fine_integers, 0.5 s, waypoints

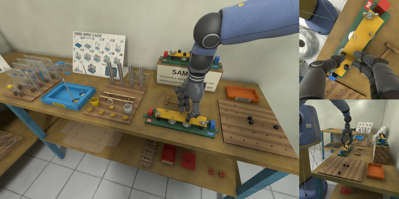R 597 18 81, -2 -1 -100, 82 57 -2, 22, tips 0 -23 177, 15 21 178, -15 21 178. Camera 135 27 544, 69 27 -67, 36 -93 0
59744,1811,8084,-14439,-27777,185,2179,0,-2318,17733,1517,2100,17788,-1517,2120,17792

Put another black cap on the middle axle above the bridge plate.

62021,-6740,10347,-14451,-27836,-17,2284,0,-2311,17685,1517,2146,17785,-1517,2166,17789
